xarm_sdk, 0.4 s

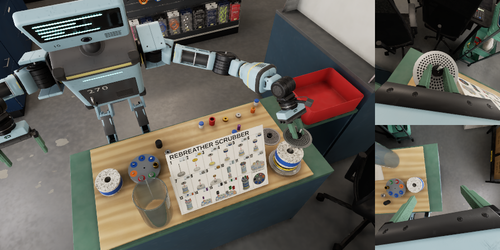R 456 -306 374, 25 4 -97, 15 -99 0, 110. L 629 705 251, 62 17 -76, 27 -96 0, 27. Base. Camera 1072 119 1084, -60 16 -78, 31 95 -5
right.set_servo_cartesian([456.0, -305.5, 374.3, -179.9, -14.6, 8.5])
right.set_gripper_position(847)
left.set_servo_cartesian([628.9, 705.1, 250.8, 179.8, -40.1, 15.7])
left.set_gripper_position(207)
base.move(0.0, 0.0, 0.0)

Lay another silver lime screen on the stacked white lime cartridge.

left.set_servo_cartesian([628.9, 705.0, 209.3, 180.5, -40.2, 15.2])
left.set_gripper_position(132)
base.move(0.1, 0.0, 0.0)
